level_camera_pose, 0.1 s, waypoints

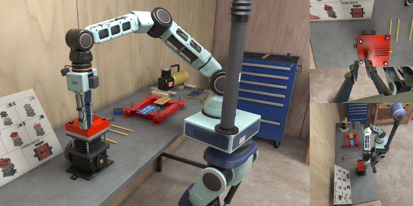R -234 383 857, 0 100 0, 28 0 96, 23. Base. Camera 605, 1 34 94, 100 -2 0
R441596464500600500528500596023 B500500500

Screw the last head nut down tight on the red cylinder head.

R441596464500600500498500600023
